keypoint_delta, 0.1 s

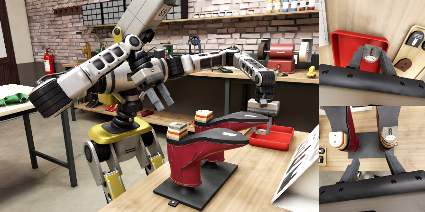R 9 212 792, 49 84 -24, -43 -2 -90, 63. L 400 395 1014, 0 100 -1, -82 0 57, 39. Base. Camera 462, -1 26 96, 100 4 0

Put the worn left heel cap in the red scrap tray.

R553504530514489484503490490 L500500500511500492489500508 B500500500
